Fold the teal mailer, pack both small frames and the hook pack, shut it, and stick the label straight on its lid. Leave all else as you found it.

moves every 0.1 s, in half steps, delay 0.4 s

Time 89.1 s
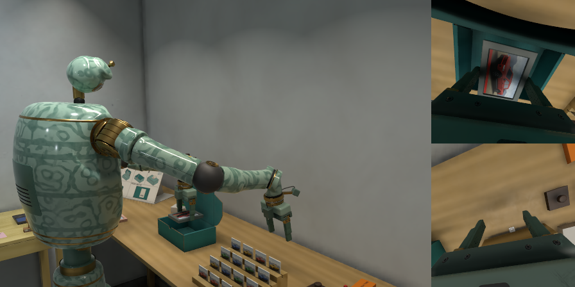C510 R556637581518598511552500415082e494568528 L467644654500600500557500418094e397583671

L503584498
L500574497
L499556498
L500538500
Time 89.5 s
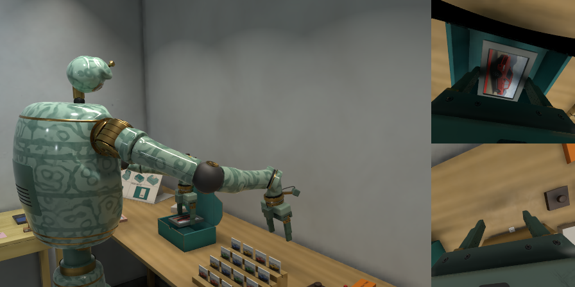C510 R556637581518598511552500415082e494568528 L468654654499600500557500418094e398585667

L500518500500502500500
L500506500500502500510
L498502501500500500509
hold
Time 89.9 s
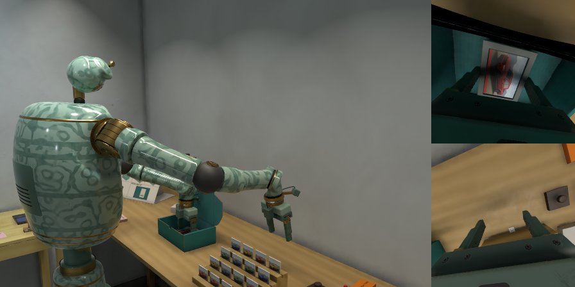C510 R556637581518598511552500415082e494568528 L468667653499600500557500418094e400587659

hold
L500488500
L502448499
L498410501
